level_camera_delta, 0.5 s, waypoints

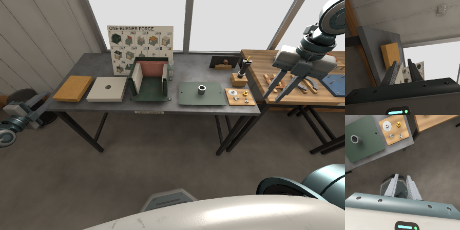R 371 360 355, 0 100 0, 86 0 -51, 29. L -635 497 487, 7 16 99, 1 -99 16, 37. Base. Camera 1348, 0 80 60, 100 0 0

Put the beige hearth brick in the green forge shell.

R500500500500500500500 L502581540500500501500 B500500500
